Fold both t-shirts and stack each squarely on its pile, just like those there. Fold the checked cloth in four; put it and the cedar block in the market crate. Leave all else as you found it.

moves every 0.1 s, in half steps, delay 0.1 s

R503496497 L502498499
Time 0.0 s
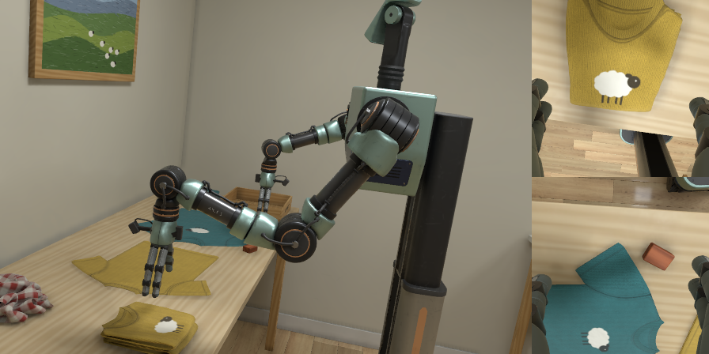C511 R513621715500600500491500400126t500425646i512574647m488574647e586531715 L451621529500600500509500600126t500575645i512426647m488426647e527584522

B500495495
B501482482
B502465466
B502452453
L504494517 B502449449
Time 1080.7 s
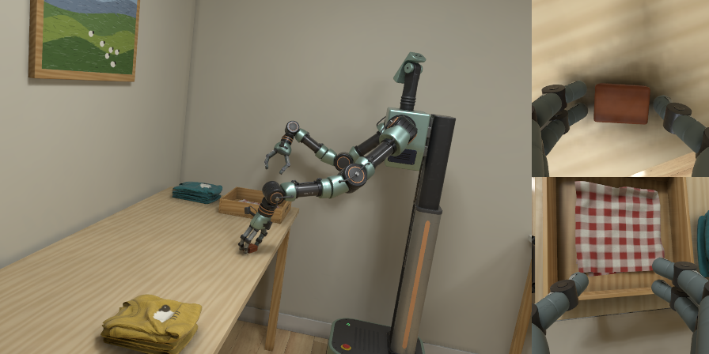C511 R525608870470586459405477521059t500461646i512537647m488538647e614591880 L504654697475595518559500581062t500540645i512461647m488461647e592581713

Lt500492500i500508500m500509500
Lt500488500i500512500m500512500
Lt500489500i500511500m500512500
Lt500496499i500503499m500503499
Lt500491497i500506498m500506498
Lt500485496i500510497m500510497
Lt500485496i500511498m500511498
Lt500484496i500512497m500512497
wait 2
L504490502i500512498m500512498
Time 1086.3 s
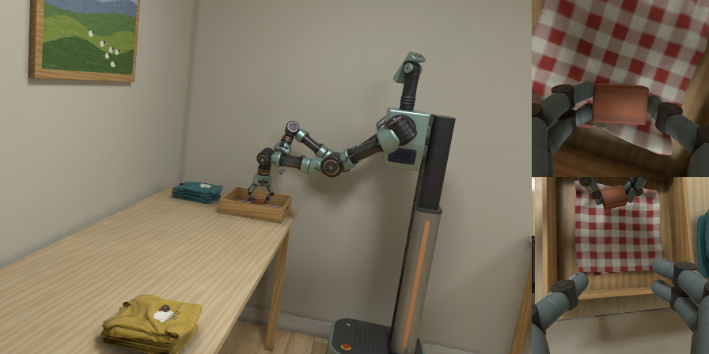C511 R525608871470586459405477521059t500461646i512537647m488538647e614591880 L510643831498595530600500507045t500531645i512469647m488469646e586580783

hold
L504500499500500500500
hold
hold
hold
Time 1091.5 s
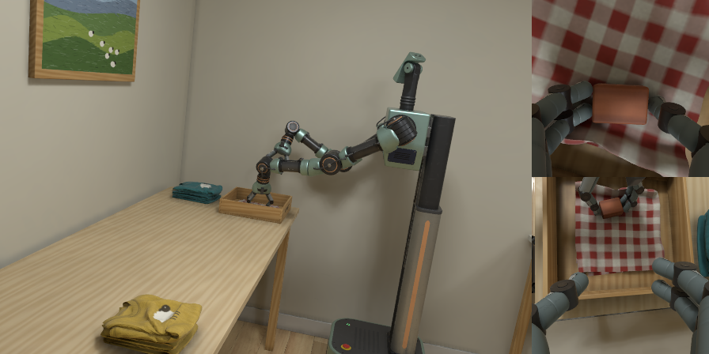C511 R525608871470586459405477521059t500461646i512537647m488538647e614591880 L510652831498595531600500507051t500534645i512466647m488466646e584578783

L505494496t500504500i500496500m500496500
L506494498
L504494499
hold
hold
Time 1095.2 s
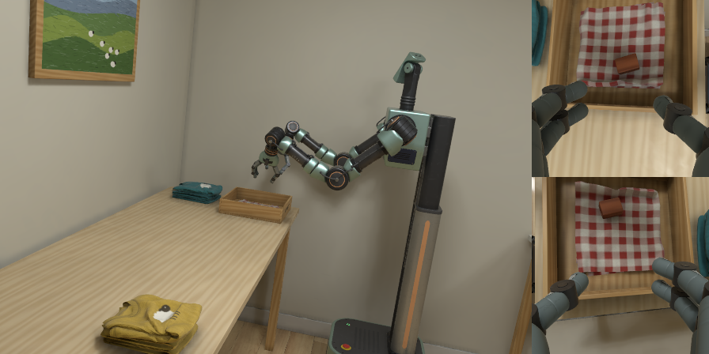C511 R525608871470586459405477521059t500461646i512537647m488538647e614591880 L512609809490586550595523479062t500540645i512462646m488462646e589591764

B481500500
B466500500
L513492497501500502500 B454500500
B443500500
B437500500
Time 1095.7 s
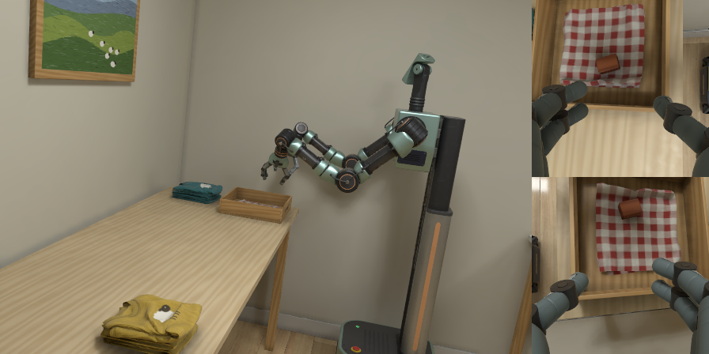C511 R543609867470586458405477521060t500461646i512537647m488538647e632591876 L530609805491586550595522479062t500540645i512462646m488462646e607592760

B436500499
B435500499
B440500500
B447500500
B458500500
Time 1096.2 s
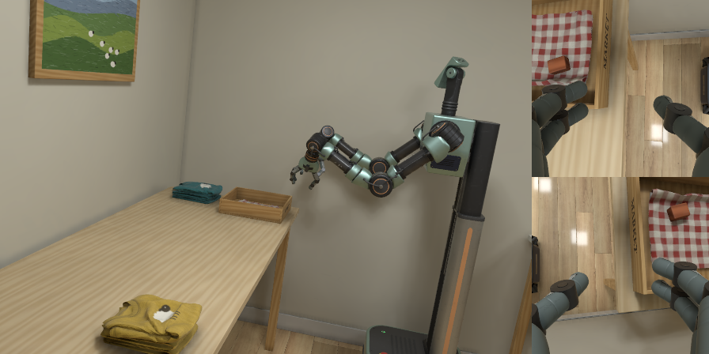C511 R574608860470586459405477521060t500461646i512537647m488538647e662591869 L561608798490586550595523479062t500540645i512462646m488462646e637591754

B471500500
B486500500
hold
hold
hold
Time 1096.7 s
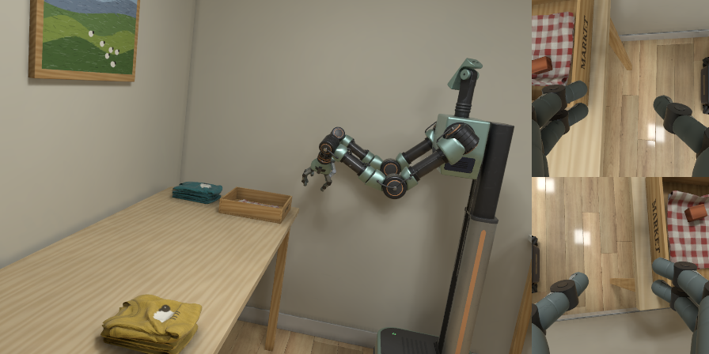C511 R581609859470586459405477521060t500461646i512537647m488538647e670590868 L568609797491586550595522479062t500540645i512462646m488462646e645591752

L507494499
hold
hold
hold
hold
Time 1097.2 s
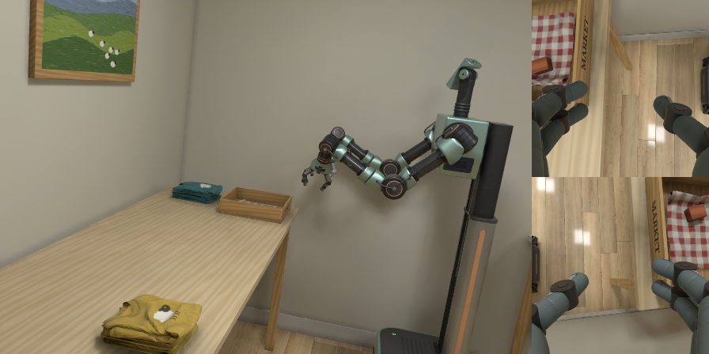C511 R582608858470586459405477521060t500461646i512537647m488538647e670591867 L568609797490586550595523479062t500540645i512462646m488462646e645591752

hold
hold
hold
hold
hold
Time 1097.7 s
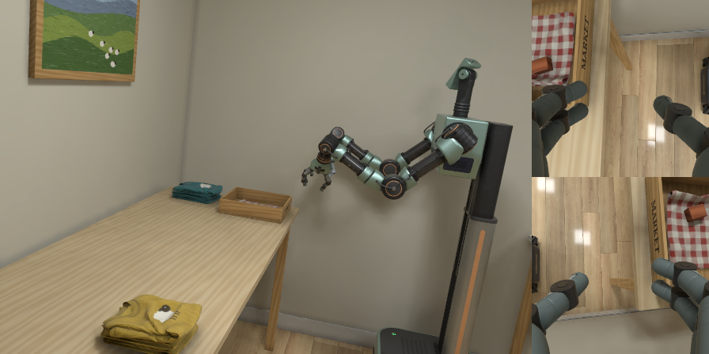C511 R581608858470586459405477521060t500461646i512537647m488538647e670591867 L568609797491586550595523479062t500540645i512462646m488462646e645591752

hold
hold
hold
hold
hold
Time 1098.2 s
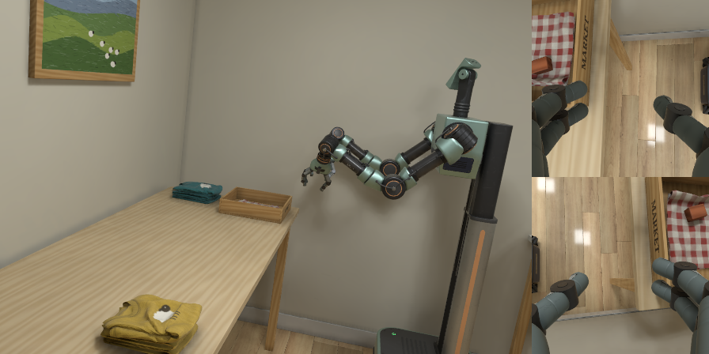C511 R581608858470586459405477521060t500461646i512537647m488538647e670591867 L568609797491586550595523479062t500540645i512462646m488462646e645591752

hold
hold
hold
hold
hold
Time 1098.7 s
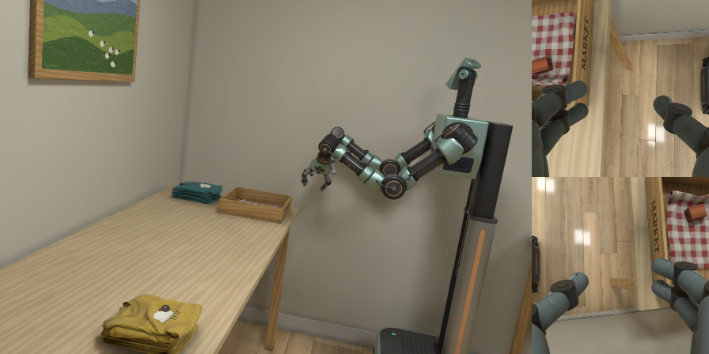C511 R581608858470586459405477521060t500461646i512537647m488538647e670591867 L568609797491586550595523479062t500540645i512462646m488462646e645591752

done
